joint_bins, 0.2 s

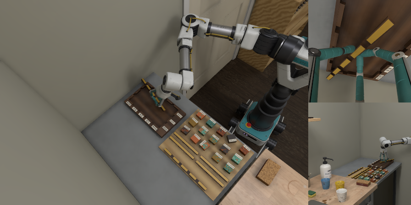R joints 114 76 -112 112 72 -96 53, 530 -560 51, 5 -39 -92, 94 -28 17, 9, tips 0 -17 199, 2 7 196, -7 5 197. Torso joints 290. Base. Camera 965 -90 1145, -33 -37 -87, -61 79 -11

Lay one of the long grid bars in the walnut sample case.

125 119 128 132 128 123 145 0 128 128 128 129 128 129 130 128 128 129 128 128 128
